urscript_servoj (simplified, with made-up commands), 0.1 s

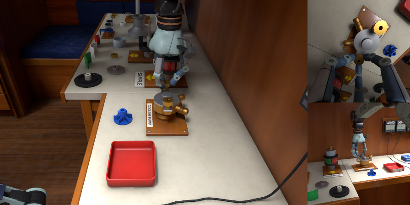R joints -2 37 64 0 69 -167, 599 17 95, -1 0 -100, -98 19 0, 22, tips 0 -19 146, 16 11 147, -16 9 146. Torso joints 210. Camera 436 -530 410, 19 80 -56, 98 -22 2
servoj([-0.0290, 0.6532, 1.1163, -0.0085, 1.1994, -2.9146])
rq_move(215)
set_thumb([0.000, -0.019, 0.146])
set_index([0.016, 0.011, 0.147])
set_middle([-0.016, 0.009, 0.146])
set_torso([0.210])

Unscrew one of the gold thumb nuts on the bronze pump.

servoj([-0.0283, 0.6535, 1.1145, -0.0066, 1.2015, -2.6171])
rq_move(207)
set_thumb([0.000, -0.022, 0.146])
set_index([0.019, 0.012, 0.147])
set_middle([-0.018, 0.011, 0.146])
